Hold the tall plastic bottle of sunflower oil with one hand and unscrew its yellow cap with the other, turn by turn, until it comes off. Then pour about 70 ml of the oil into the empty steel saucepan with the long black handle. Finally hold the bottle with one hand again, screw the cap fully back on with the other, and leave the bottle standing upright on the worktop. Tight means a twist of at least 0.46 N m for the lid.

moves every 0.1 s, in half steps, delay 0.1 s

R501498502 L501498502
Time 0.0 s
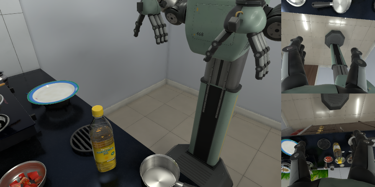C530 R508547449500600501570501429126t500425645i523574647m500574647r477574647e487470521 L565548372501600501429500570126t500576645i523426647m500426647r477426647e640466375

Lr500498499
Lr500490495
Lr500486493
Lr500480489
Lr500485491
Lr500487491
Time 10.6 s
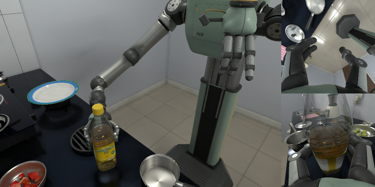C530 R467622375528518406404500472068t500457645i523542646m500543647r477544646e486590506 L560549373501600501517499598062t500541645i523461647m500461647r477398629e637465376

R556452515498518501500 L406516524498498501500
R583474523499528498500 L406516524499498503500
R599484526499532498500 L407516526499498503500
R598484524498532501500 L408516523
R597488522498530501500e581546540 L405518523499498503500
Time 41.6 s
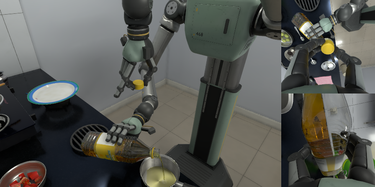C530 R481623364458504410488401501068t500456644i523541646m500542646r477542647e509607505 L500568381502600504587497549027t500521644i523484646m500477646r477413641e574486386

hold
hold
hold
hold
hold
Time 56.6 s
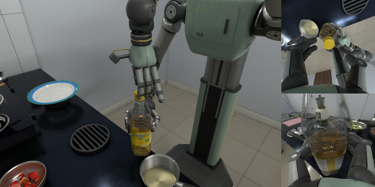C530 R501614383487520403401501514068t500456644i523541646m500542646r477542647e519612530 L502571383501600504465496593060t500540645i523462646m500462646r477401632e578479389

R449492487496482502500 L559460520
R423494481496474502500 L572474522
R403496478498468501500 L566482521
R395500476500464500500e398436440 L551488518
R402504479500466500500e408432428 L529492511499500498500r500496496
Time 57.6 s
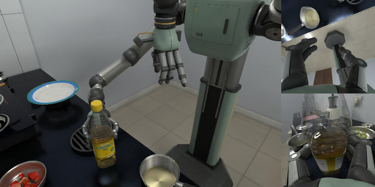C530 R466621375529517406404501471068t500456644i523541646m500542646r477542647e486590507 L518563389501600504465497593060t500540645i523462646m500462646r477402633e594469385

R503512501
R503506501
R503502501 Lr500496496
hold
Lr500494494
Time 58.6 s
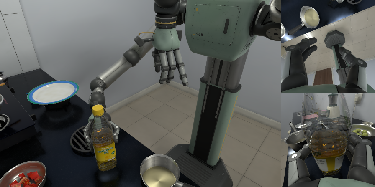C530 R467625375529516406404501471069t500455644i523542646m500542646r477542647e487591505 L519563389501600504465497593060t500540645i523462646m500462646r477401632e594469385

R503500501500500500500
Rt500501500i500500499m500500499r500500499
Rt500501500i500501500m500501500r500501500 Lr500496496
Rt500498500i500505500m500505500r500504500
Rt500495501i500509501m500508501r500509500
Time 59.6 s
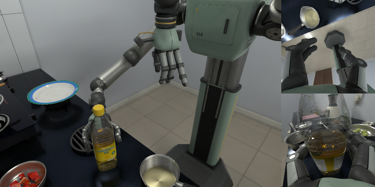C530 R467625375529516406404501471095t500442645i523555647m500555646r477556647e487591505 L519563389501600504465497593060t500540645i523462646m500462646r477402633e594469385

Lr500494494
hold
Lr500496496
Lr500496496
hold
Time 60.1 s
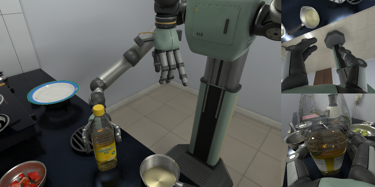C530 R467625375529516406404501471096t500442645i523556647m500556646r477556647e487591505 L519563389501600504465497593060t500540645i523462646m500462646r477401633e594469385

Lr500496496
hold
hold
R500498509t500498500i500503500m500503500r500502500
R497496520t500494500i500506500m500506500r500506500 Lr500496496
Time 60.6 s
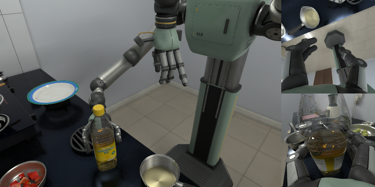C530 R467625375529516406404501471096t500442645i523556647m500556646r477556647e487591505 L519563389501600504465497593060t500540645i523462646m500462646r477402633e594469385

R493494538t500491500i500509500m500509500r500509500
R491492550t500491500i500509500m500509500r500509500
R485490561m500506500
R485484563 Lr500496496
R484472566
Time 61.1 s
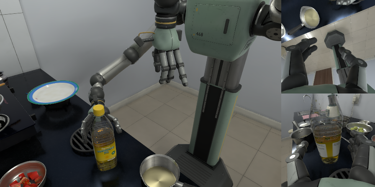C530 R463624387528517406404501471116t500432645i523567647m500567647r477567647e486591515 L519563389501600504465497593060t500540645i523462646m500462646r477402633e594469385

R485462568
R485454568
R485452561 Lr500496496
R490462544
R495474528
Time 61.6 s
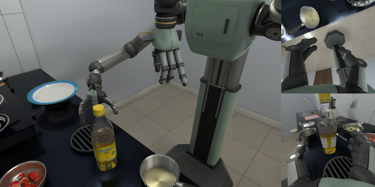C530 R458613404528517406404501471118t500431645i523567647m500567647r477567647e485587531 L519563389501600504465497593060t500540645i523462646m500462646r477402634e594469385

R499486514
hold
Lr500496496
R504498500
hold
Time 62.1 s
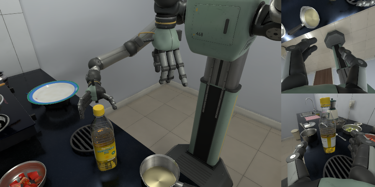C530 R457611407529517406404501471118t500431645i523567647m500567647r477567647e484586535 L519563389501600504465497593060t500540645i523462646m500462646r477403634e594469385

hold
Lr500496497
hold
hold
Lr500496496
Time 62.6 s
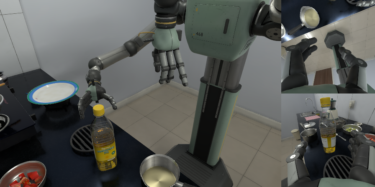C530 R457611407529517406404501471118t500431645i523567647m500567647r477567647e484586535 L519563389501600504465497593060t500540645i523462646m500462646r477401633e594469385

hold
Lr500496497
hold
hold
Lr500499499
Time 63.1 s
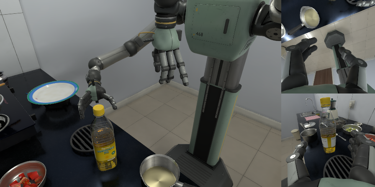C530 R457611407529517406404501471118t500431645i523567647m500567647r477567647e484586535 L519563389501600504465497593060t500540645i523462646m500462646r477398630e594469385

hold
hold
hold
hold
hold
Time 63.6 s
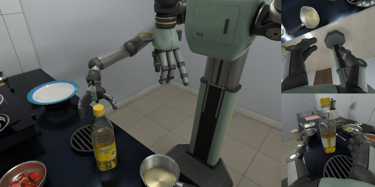C530 R457611407529517406404501471118t500431645i523567647m500567647r477567647e484586535 L519563389501600504465497593060t500540645i523462646m500462646r477397629e594469385

done
